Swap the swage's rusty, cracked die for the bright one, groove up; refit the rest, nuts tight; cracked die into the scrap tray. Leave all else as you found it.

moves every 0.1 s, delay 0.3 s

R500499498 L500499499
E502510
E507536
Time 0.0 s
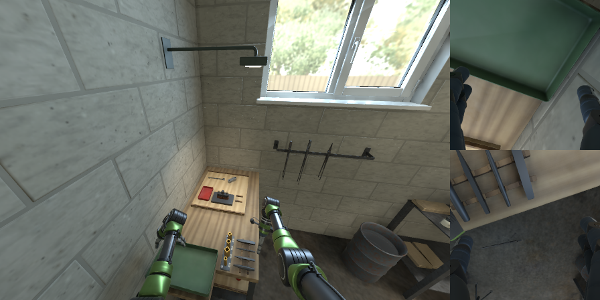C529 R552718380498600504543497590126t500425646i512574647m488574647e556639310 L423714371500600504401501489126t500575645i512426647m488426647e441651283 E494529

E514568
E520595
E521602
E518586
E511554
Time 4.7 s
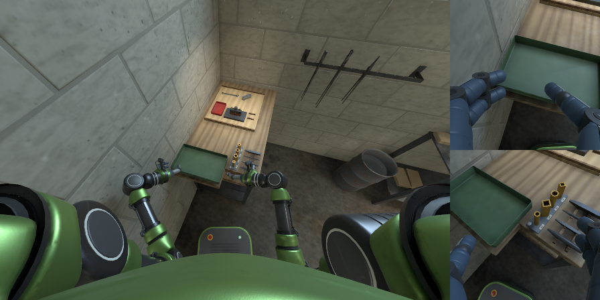C558 R518685337468567567591500542124t500429645i512570647m488570647e553652220 L425685342507567574600500490046t500533646i512470647m488470647e452654231 E500558

Lt500494500i500505500m500505500
Lt500494500i500505500m500505500
R500499499 Lt500494500i500505500m500505500
Lt500494500i500505500m500505500
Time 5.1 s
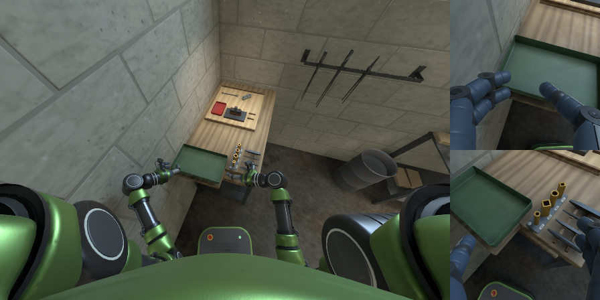C558 R518685337468567567591500542124t500429645i512570647m488570647e553652221 L425685342507567574600500491033t500526646i512475647m488475647e453654231 E500558

Lt500494500i500506500m500506500
Lt500494500i500506500m500506500
Lt500494500i500506500m500506500
Lt500494500i500506500m500506500
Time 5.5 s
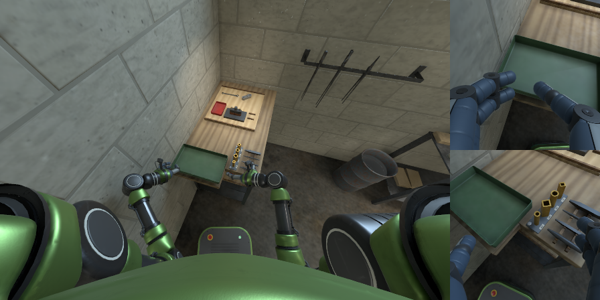C558 R518685337468567567591500542124t500429645i512570647m488570647e553652221 L425685342507567574600500491020t500518646i512481647m488481647e453654231 E500558

Lt500494500i500506500m500506500
Lt500494500i500506500m500506500
Li500506500m500506500 B501497498
Lt500495498i500504499m500504499 B504490491
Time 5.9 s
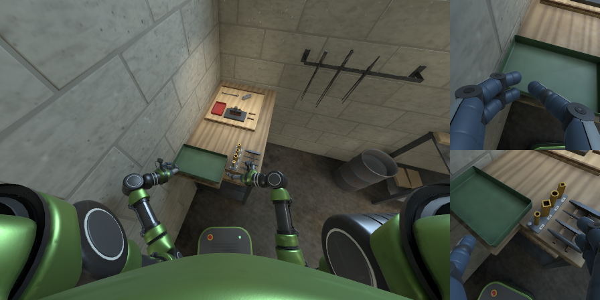C558 R518685337468567567591500542124t500429645i512570647m488570647e553652221 L425685342507567574600500491006t500511646i512488647m488488647e453654231 E500558

L501499499t500487493i500510495m500510495 B508478481
R504500500500500500500 L504499500t500484492i500513494m500513494 B511466471
R506501501 Lt500477485i500520489m500520489 B514455463
Lt500484490i500514493m500514493 B517447455
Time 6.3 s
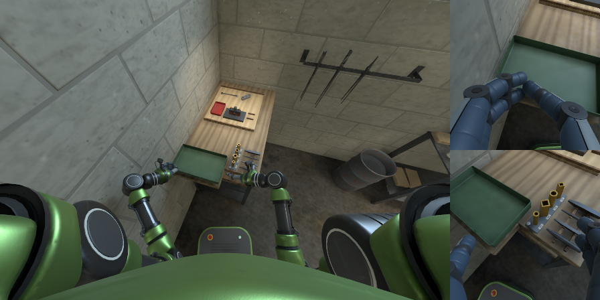C558 R519685337469567567591500542124t500429645i512570647m488570647e555652221 L426685342507567574600499491000t500505646i512494647m488494647e454654232 E500558

Lt500492496i500507497m500507497 B520440449
Lt500498499i500502499m500502499 B520436445
Lt500502501i500499501m500499501 B520434444
Li500499500m500499500 B520435444
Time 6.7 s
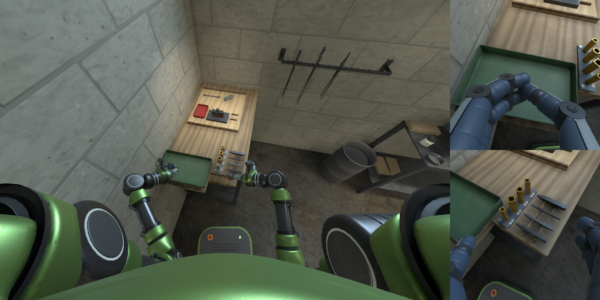C558 R519685337469567567591500542124t500429645i512570647m488570647e555652221 L427685342507567574600500491000t500500643i512497645m488497645e454654231 E500558

B520438447
B518442451
B516449457
B513458464
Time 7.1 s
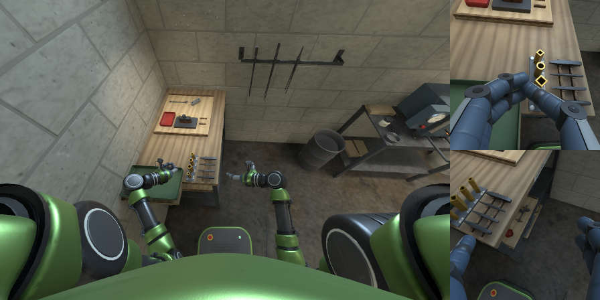C558 R518685336469567567591500542124t500429645i512570647m488570647e553652219 L425685341507567574600500491000t500503644i512496646m488496646e453654231 E500558

B510470473
B507481483
hold
hold
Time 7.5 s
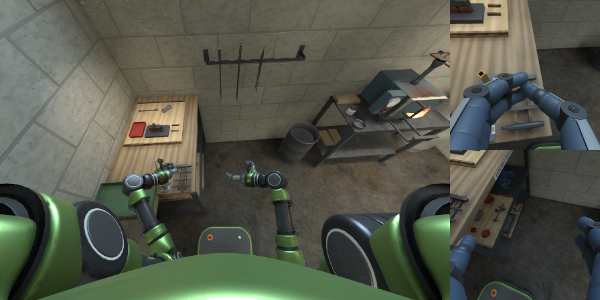C558 R517685336468567567591501542124t500429645i512570647m488570647e552652219 L424685341507567574600500491000t500503644i512495646m488495646e451654230 E500558

hold
hold
hold
R504500500
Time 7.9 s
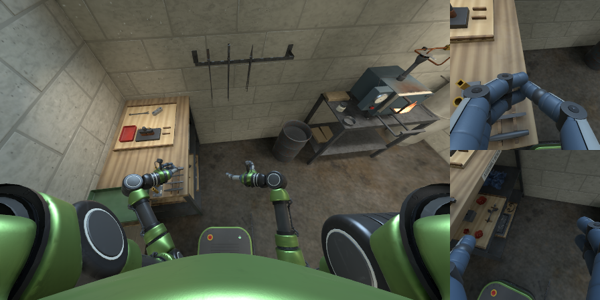C558 R517685336468567567591500542124t500429645i512570647m488570647e552652220 L424685341507567574600500491000t500503644i512495646m488495646e451654231 E500558

hold
Li500501500m500501500
hold
hold
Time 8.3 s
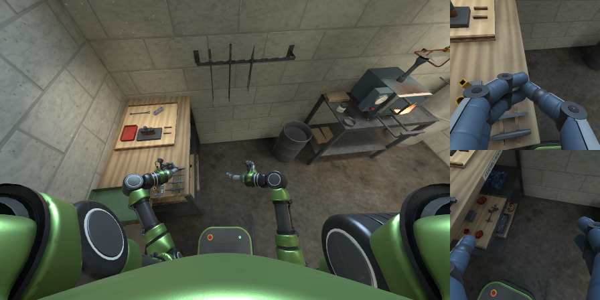C558 R518685337469567567591500542124t500429645i512570647m488570647e554652220 L425685342507567574600500491000t500503644i512495646m488495646e453654231 E500558

B501500500
B509498500
B523496500
B538493500
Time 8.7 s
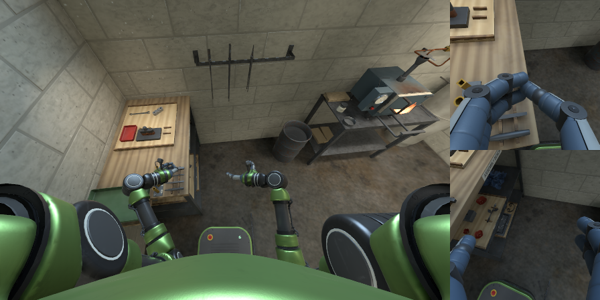C558 R518685337469567567591500542124t500429645i512570647m488570647e553652220 L425685342507567574600500491000t500503644i512495646m488495646e453654231 E500558

B547492500
B548492501
B541493501
B529495500
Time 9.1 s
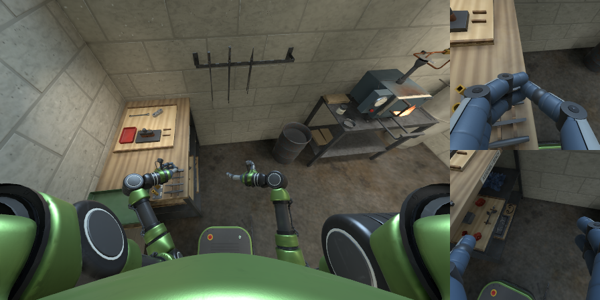C557 R518684338469566568591499542124t500429645i512570647m488570647e554652224 L426685344507566575600500491000t500503644i512495646m488495646e453654235 E500558

B514497500
B509500500
B515500500
B524500500
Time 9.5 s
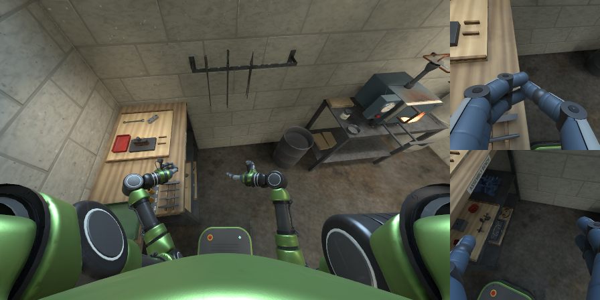C558 R518686335469568567591500542124t500429645i512570647m488570647e553652216 L425686340507568573600500491000t500503644i512495646m488495646e452654227 E500558

B523500500
hold
hold
B501500500
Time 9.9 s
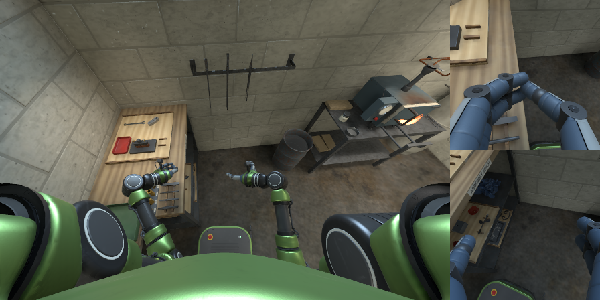C557 R518684339469566568591499542124t500429645i512570647m488570647e554652225 L425684344507566575600500491000t500503644i512495646m488495646e453654236 E500558

B501500500
B502500500
B503500500
B506500501
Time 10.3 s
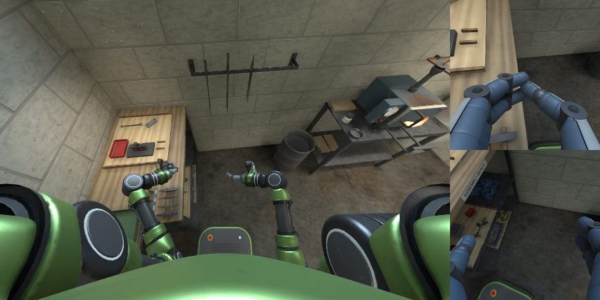C558 R518686335469567567591500542124t500429645i512570647m488570647e553652216 L425686340507567574600500491000t500503644i512495646m488495646e453654227 E500558

B508500501
B509500500
B508500499
B508500500
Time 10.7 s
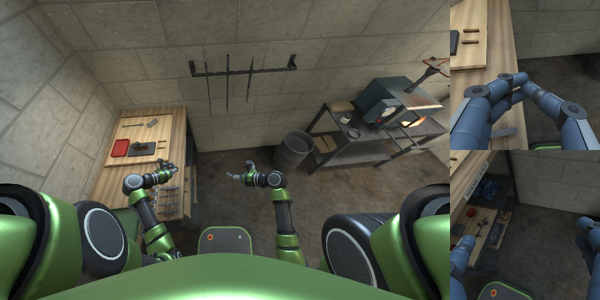C558 R518685337469567568591500542124t500429645i512570647m488570647e553652222 L425685342507567574600500491000t500503644i512495646m488495646e453654233 E500558

B508500500
B509500500
B510500500
B511500501
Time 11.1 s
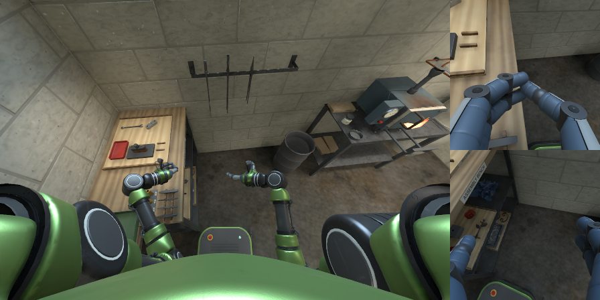C558 R518685336469567567591500542124t500429645i512570647m488570647e553652221 L425685342507567574600500491000t500503644i512495646m488495646e453654232 E500558

B512500500
B512500500
B512500500
B511500500
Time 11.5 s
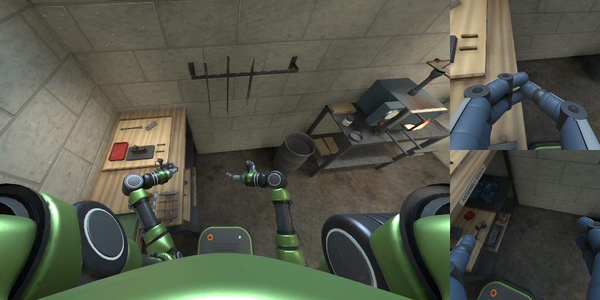C558 R518685337469567567591500542124t500429645i512570647m488570647e553652221 L425685342507567574600500491000t500503644i512495646m488495646e453654232 E500558

B511500500
B511500500
B511500500
B511500500
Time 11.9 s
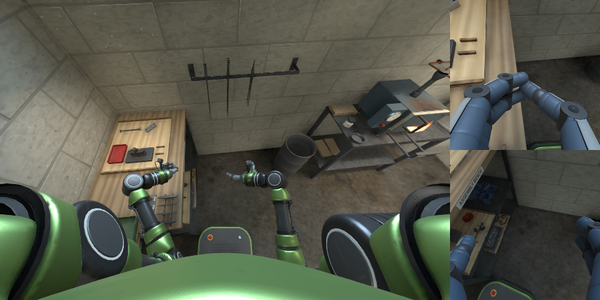C558 R518685337469567567591500542124t500429645i512570647m488570647e553652220 L425685342507567574600500491000t500503644i512495646m488495646e453654231 E500558

B511500500
B510500500
B509500500
B509500500
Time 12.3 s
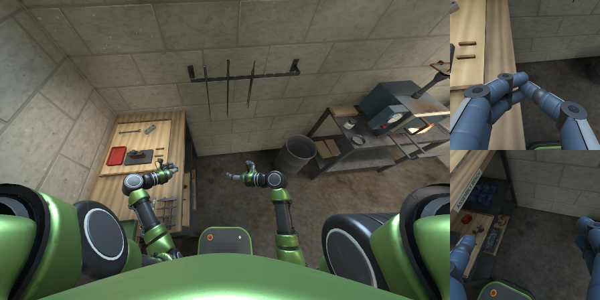C558 R518685337469567567591500542124t500429645i512570647m488570647e553652220 L425685342507567574600500491000t500503644i512495646m488495646e453654231 E500558

B509500500
B508500500
B506500500
B506500500
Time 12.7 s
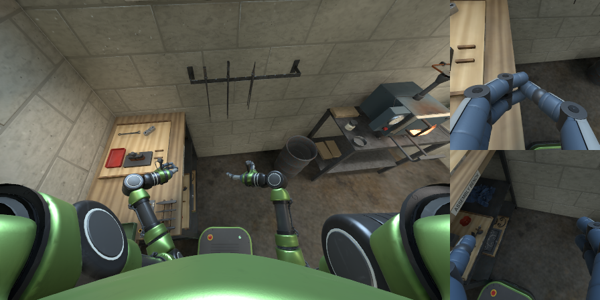C558 R518685337469567567591500542124t500429645i512570647m488570647e553652220 L425685342507567574600500491000t500503644i512495646m488495646e453654231 E500558

B505500500
B504500501
B503500500
hold
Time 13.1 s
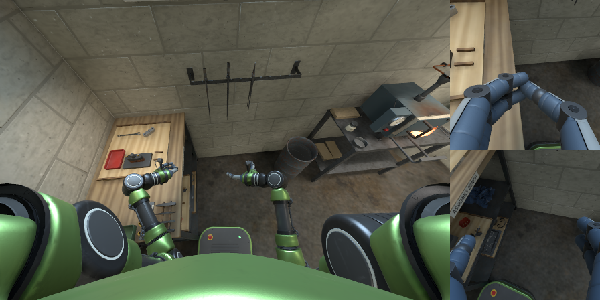C558 R518685336469567567591500542124t500429645i512570647m488570647e553652220 L425685342507567574600500491000t500503644i512495646m488495646e453654231 E500558

hold
hold
hold
hold
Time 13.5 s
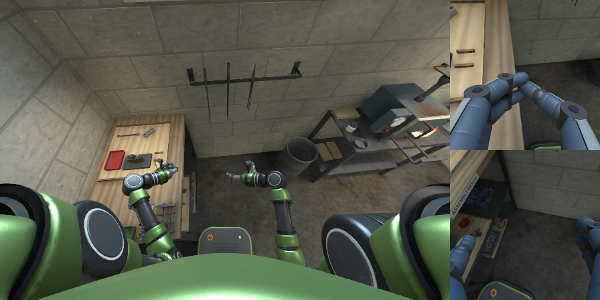C558 R518685337469567567591500542124t500429645i512570647m488570647e553652220 L425685342507567574600500491000t500503644i512495646m488495646e453654231 E500558

hold
hold
hold
Li500501499m500501499
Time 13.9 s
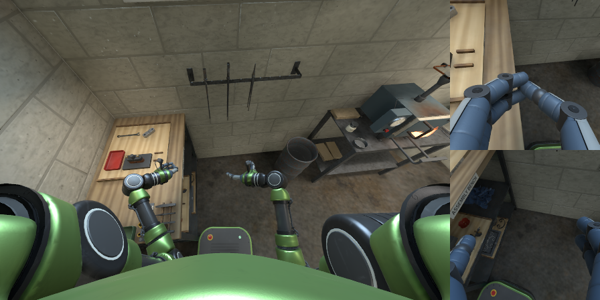C558 R518685337469567567591500542124t500429645i512570647m488570647e553652220 L425685342507567574600500491000t500503644i512495646m488495646e453654231 E500558

hold
Lt500499500
Li500501500m500501500
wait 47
Lt500500499
hold
hold
Lt500499500
B502499497
B508496489
B512493483
B510494487
B506498495
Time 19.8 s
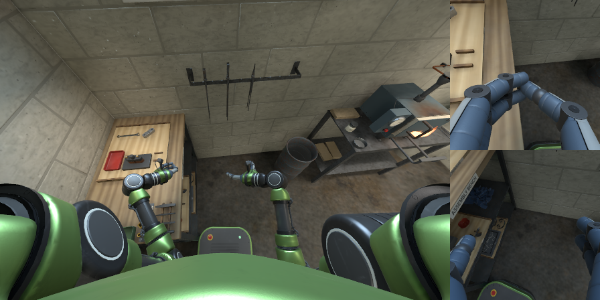C558 R518685337469567567591500542124t500429645i512570647m488570647e554652221 L425685342507567574600500491000t500503644i512496646m488496646e453654231 E500558

B504500500
B504500500
hold
hold
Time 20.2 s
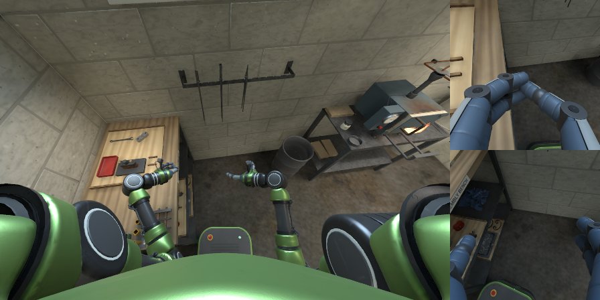C558 R517686336468567567591500542124t500429645i512570647m488570647e552652218 L425685341507567574600500491000t500503644i512496646m488496646e451654229 E500558

hold
hold
hold
hold
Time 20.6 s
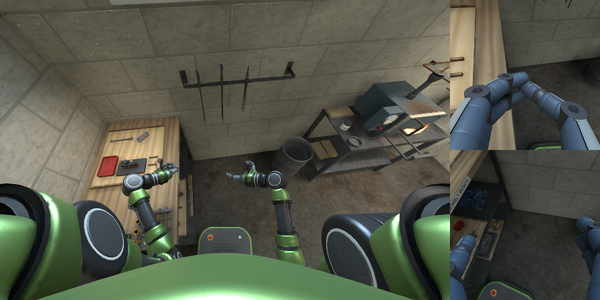C558 R518685337469567567591500542124t500429645i512570647m488570647e554652221 L426685342507567574600500491000t500503644i512496646m488496646e453654232 E500558

hold
hold
hold
hold
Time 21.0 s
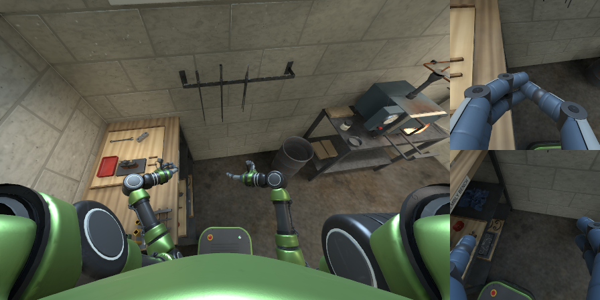C558 R518685337469567567591500542124t500429645i512570647m488570647e553652220 L425685342507567574600500491000t500503644i512496646m488496646e452654231 E500558

hold
hold
hold
hold
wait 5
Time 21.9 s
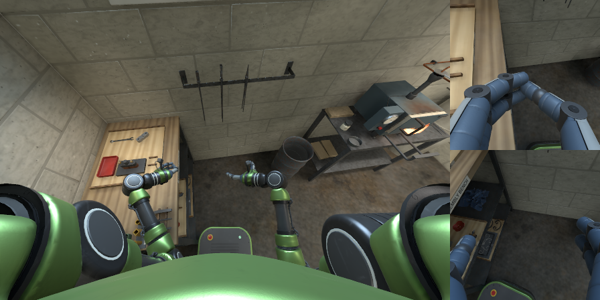C558 R518685337469567567591500542124t500429645i512570647m488570647e553652220 L425685342507567574600500491000t500503644i512496646m488496646e453654231 E500558

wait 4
B503497500
B513491500
B522484500
B525482501
B517487501
B510495500
B510500499
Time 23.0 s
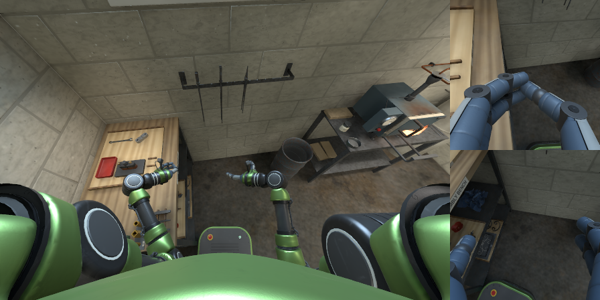C557 R519685338469567568591499542124t500429645i512570647m488570647e555652223 L426685343507566574600499491000t500503644i512496646m488496646e455654234 E500558

B518501500
B528501501
B538501501
B547500500
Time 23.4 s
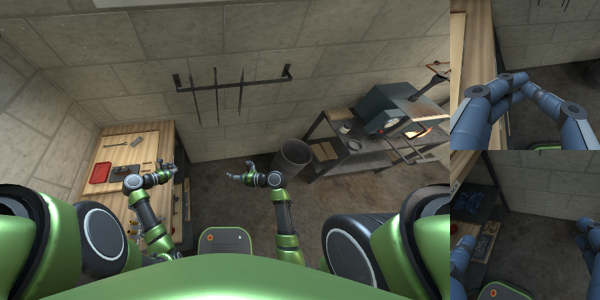C558 R517685335468567567591501542124t500429645i512570647m488570647e551652218 L424685340507567574600500491000t500503644i512496646m488496646e450654229 E500558

B555499500
B560499500
B563500500
B564500500
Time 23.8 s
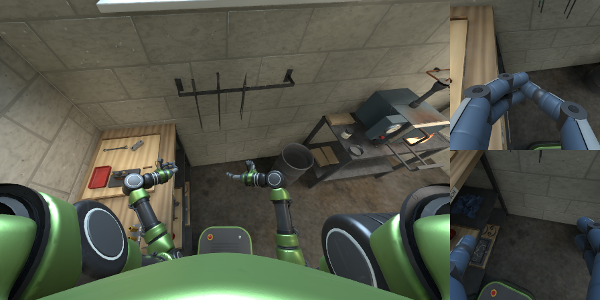C557 R518685338469567568591500542124t500429645i512570647m488570647e554652224 L426685343507566574600500491000t500503644i512496646m488496646e453654234 E500558

B565500500
B565500500
B563500500
B558500500
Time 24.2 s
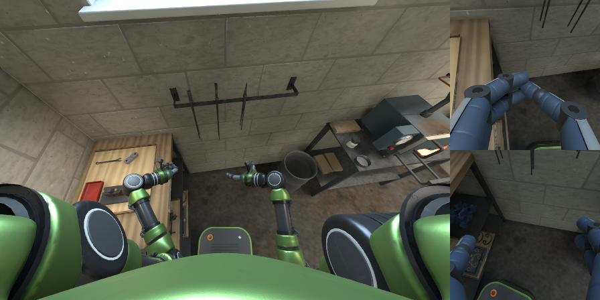C558 R518685337469567567591500542124t500429645i512570647m488570647e553652220 L425685342507567574600500491000t500503644i512496646m488496646e452654231 E500558

B553500500
B546500500
B538500500
B528500500
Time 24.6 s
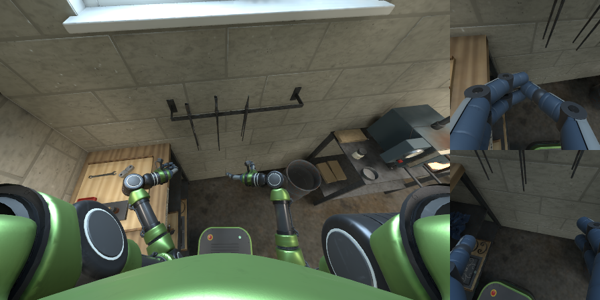C558 R518685336469567567591500542124t500429645i512570647m488570647e554652219 L425686341507567574600500491000t500503644i512496646m488496646e453654230 E500558

B519500500
B509500501
B503500505
B501499514
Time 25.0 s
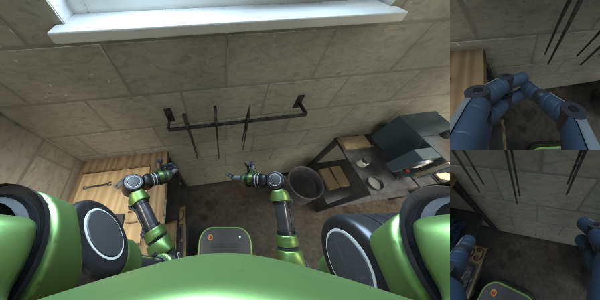C558 R518685335469567567591500542124t500429645i512570647m488570647e553652218 L425685341507567574600500491000t500503644i512496646m488496646e453654229 E500558

B504498526
B506497539
B508496550
B509496559
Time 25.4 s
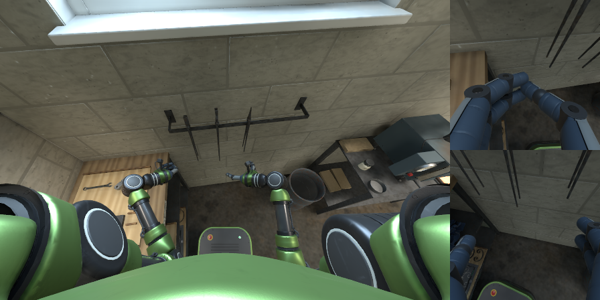C558 R518685336469567567591500542124t500429645i512570647m488570647e553652220 L425685341507567574600500491000t500503644i512496646m488496646e453654231 E500558

B511495567
B512495574
B512495580
B512495582
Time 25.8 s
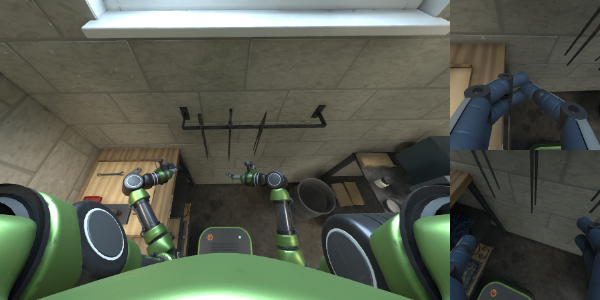C558 R518685337469567567591500542124t500429645i512570647m488570647e553652220 L425685342507567574600500491000t500503644i512496646m488496646e453654231 E500558

B512494583
B512494582
B512495580
B512495575
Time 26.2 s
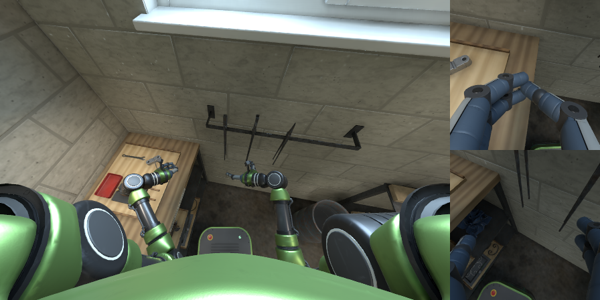C558 R518685337469567567591500542124t500429645i512570647m488570647e553652220 L425685342507567574600500491000t500503644i512496646m488496646e452654231 E500558

B511495568
B509496560
B507497550
B506497539
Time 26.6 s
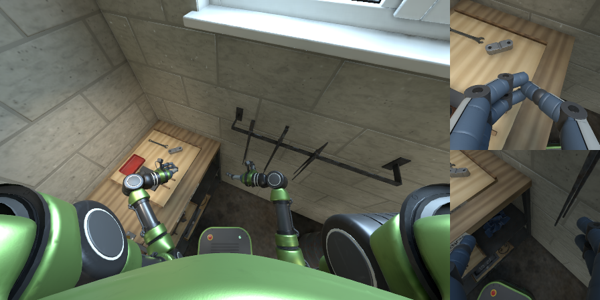C558 R518685337469567567591500542124t500429645i512570647m488570647e553652220 L425685342507567574600500491000t500503644i512496646m488496646e452654231 E500558

B504498527
B502499515
B501499507
B501498507
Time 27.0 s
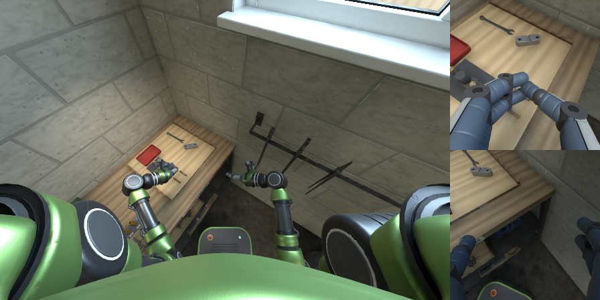C558 R518685336469567567591500542124t500429645i512570647m488570647e554652221 L425685342507567574600500491000t500503644i512496646m488496646e453654231 E500558

B502496515
B503494524
B504491532
B505489540
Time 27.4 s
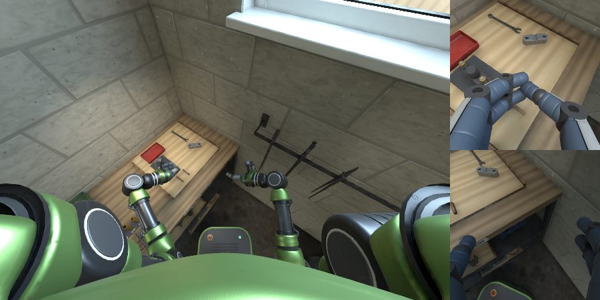C558 R518685337469567567591500542124t500429645i512570647m488570647e554652220 L425685342507567574600500491000t500503644i512496646m488496646e453654231 E500558

B506487548
B507485555
B507484561
B508482567
